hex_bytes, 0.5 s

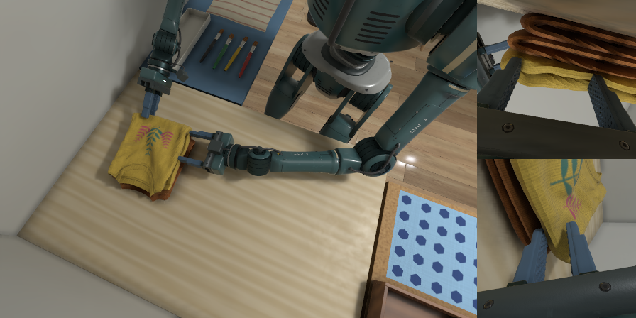R -260 617 395, -27 48 -84, -15 -88 -45, 23. L -135 627 294, -94 18 29, -30 0 -96, 74. Base. Camera 684, 1 93 38, 100 -1 0

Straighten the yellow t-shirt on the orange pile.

8087F97B58087F97F6A1F800800800800800800544800800800
